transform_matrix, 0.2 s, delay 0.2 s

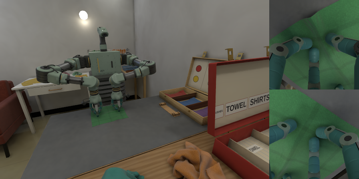R 392 -146 15, -1 0 -100, -100 -1 1, 26, tips 0 -39 146, 11 6 147, -10 6 147. L 394 14 15, -1 0 -100, 100 1 -1, 19, tips 0 29 146, 10 -6 146, -10 -6 147. Base. Camera 1255 -152 484, -88 32 -34, 35 94 -3
right matrix: 0.005 -1.000 -0.013 0.392 -1.000 -0.005 0.000 -0.146 0.000 0.013 -1.000 0.015; gripper: 0.026; thumb: 0.000 -0.039 0.146; index: 0.011 0.006 0.147; middle: -0.010 0.006 0.147
left matrix: -0.006 1.000 -0.011 0.394 1.000 0.006 -0.004 0.014 -0.004 -0.011 -1.000 0.015; gripper: 0.019; thumb: 0.000 0.029 0.146; index: 0.010 -0.006 0.146; middle: -0.010 -0.006 0.147
base: 0.000 0.000 0.000

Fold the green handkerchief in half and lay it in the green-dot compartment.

right matrix: 0.006 -1.000 -0.016 0.392 -1.000 -0.006 0.000 -0.146 0.000 0.016 -1.000 0.013; gripper: 0.018; thumb: 0.000 -0.026 0.147; index: 0.010 0.005 0.147
left matrix: -0.007 1.000 -0.019 0.393 1.000 0.006 -0.001 0.015 -0.001 -0.019 -1.000 0.013; gripper: 0.018; thumb: 0.000 0.027 0.146
